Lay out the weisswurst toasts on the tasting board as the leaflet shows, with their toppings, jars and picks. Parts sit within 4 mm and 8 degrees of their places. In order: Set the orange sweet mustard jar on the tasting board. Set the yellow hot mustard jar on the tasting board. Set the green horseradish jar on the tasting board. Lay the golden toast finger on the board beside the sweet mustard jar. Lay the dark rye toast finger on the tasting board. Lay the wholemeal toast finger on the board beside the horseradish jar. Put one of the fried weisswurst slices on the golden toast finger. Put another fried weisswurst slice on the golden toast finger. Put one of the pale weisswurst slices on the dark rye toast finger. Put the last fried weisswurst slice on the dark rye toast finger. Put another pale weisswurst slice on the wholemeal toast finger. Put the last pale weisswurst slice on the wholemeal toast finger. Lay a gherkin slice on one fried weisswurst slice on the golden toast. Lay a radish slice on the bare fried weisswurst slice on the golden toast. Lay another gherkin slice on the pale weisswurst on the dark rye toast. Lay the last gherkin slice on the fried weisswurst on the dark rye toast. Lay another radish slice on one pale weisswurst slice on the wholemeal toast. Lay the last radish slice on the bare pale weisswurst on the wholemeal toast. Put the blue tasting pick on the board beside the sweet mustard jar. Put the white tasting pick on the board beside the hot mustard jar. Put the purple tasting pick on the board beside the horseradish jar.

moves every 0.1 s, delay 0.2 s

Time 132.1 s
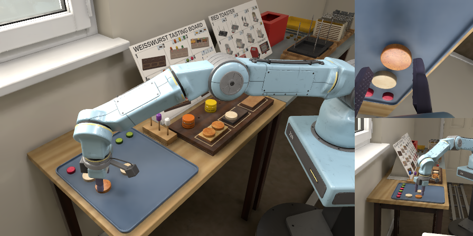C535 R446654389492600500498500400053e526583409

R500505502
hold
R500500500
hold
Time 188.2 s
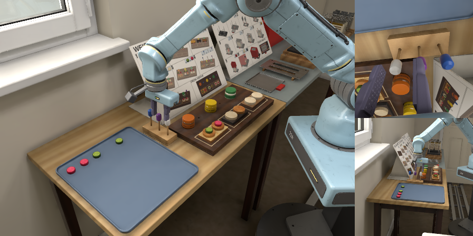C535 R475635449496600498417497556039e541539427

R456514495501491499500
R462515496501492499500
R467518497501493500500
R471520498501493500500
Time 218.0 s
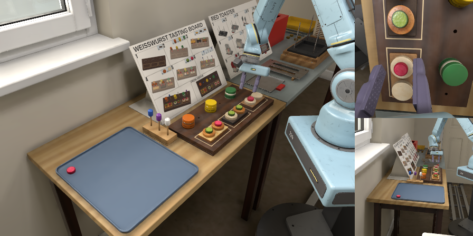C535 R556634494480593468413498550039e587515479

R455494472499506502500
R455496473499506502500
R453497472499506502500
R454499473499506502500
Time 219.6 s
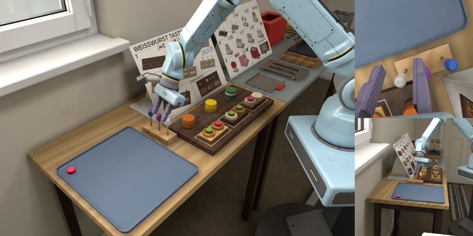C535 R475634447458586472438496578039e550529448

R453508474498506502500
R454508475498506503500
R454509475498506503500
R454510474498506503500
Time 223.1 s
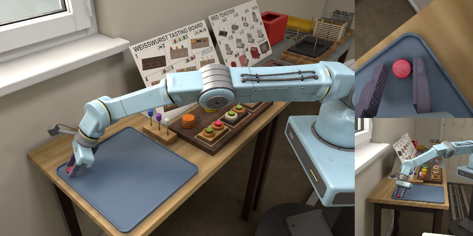C535 R416657414444580476460499592036e523593421

hold
R500500500500500500492
hold
hold
hold
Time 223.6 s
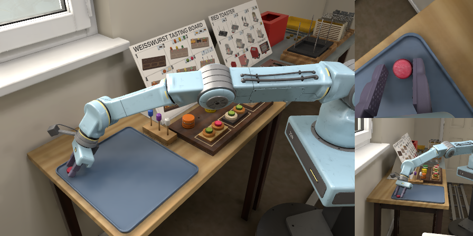C535 R416657414444580476460499592028e523593421

hold
hold
hold
R500500500500500500497
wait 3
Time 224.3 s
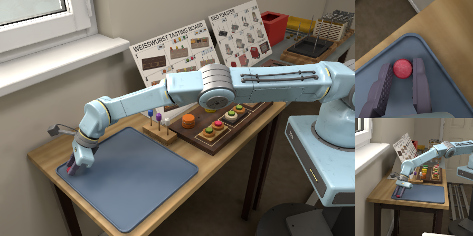C535 R416657414444580476460499592025e523593421

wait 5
R500499500
R500497500
R500496500
R500495500
R499496500
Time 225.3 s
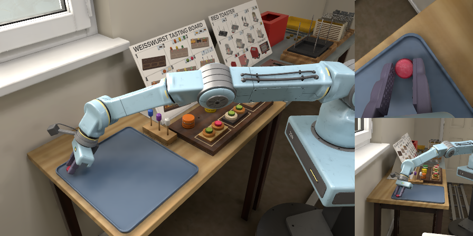C535 R416656414444580476460499592025e523592421

R499497500
hold
hold
hold
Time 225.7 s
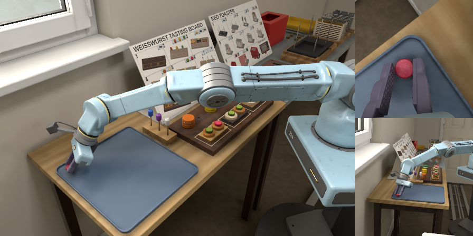C535 R416655414444580476460499592025e523592421

R506492503
R514483507500499500500
R523476511500498500500
R528478516500497499500
R533477519500495499500
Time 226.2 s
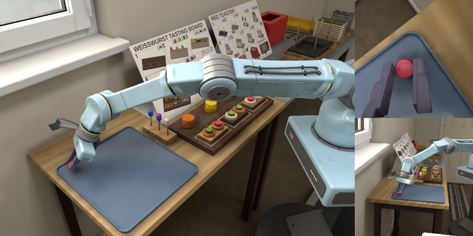C535 R420650416444579476459499591025e525577420

R539479523501494499500
R544481526501493499500
R546484528500493498500
R546487529500493498500
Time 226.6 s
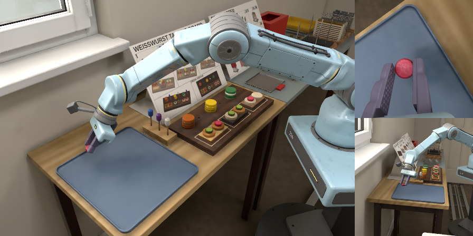C535 R436641424447580473452498588025e532553430

R548490529501492499500
R548492529501492499500
R547493530500493499500
R548494530500494499500
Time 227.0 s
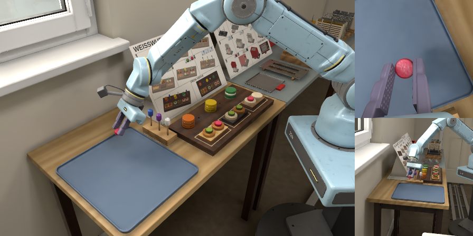C535 R456635436451581468443498582025e542538444

R548495530500493499500
R547496530500493499500
R547497530500494499500
R548497530500494499500
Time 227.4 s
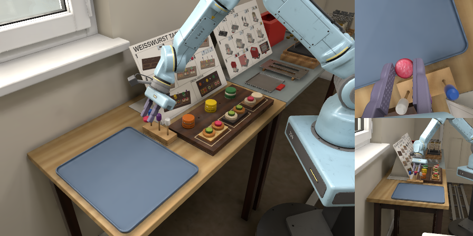C535 R476633448455582464435498576025e553529457

R548497530499493499500e527488527
R548498531499493499500
R548499531500493499500
R548499530500493499500
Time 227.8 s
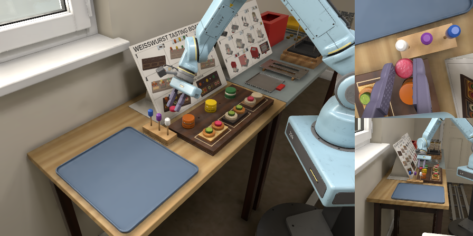C535 R497631461459582459428498569025e565523468

R548499531499494500500
R549500532499494500500
R547500530500493500500
R548501530500493499500
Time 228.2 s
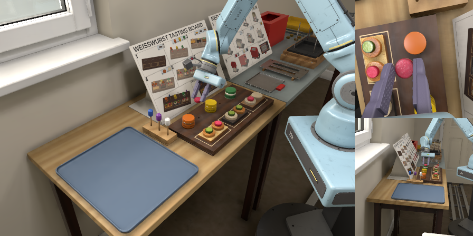C535 R518631473464582456421498562025e575519476

R548502531499493499500
R547503531499493500500
R547504531499494500500
R549505531499493500500e524505523
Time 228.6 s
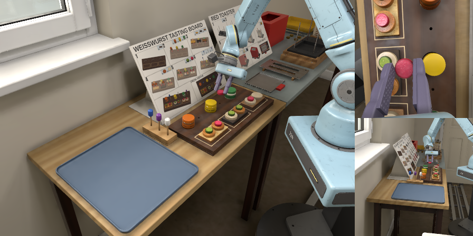C535 R539631486469582452415499553025e585519483

R548507530499493500500
R546511529499493500500
R544516528499493500500
R537521524499494500500
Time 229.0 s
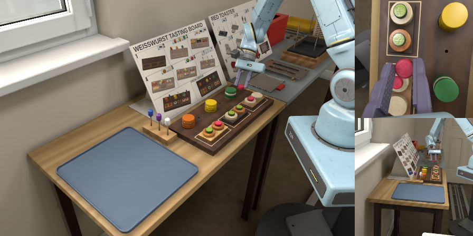C535 R560634498473581448410499544025e595521493

R527525517499496500500
R516525510500498500500
R507520505
R502512501
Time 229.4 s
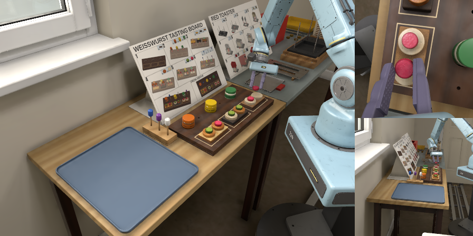C535 R574643507477580445407499537025e599529503

hold
R500501500
hold
hold
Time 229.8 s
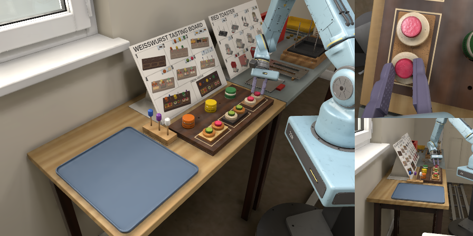C535 R575647508477580445407499537025e598532505

hold
R500500500500500500510
hold
hold
hold
